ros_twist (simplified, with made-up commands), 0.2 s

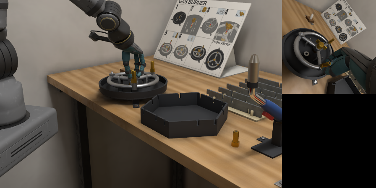R 359 -263 943, -1 0 -100, 93 -36 -1, 16, tips 13 26 104, 18 54 106, 3 53 105. Base. Camera -659 -649 1255, 89 32 -33, 33 -94 -2

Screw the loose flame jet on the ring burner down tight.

twist: {linear: {x: 0.005, y: -0.002, z: 0.005}, angular: {x: 0.00, y: -0.02, z: 2.03}}
gripper: {position: 0.015}
thumb: {thumb_x: 0.000, thumb_y: 0.000, thumb_z: 0.000}
index: {index_x: 0.001, index_y: -0.007, index_z: -0.001}
middle: {middle_x: 0.000, middle_y: 0.000, middle_z: 0.000}
cmd_vel: {linear: {x: 0.000, y: 0.000}, angular: {z: 0.00}}
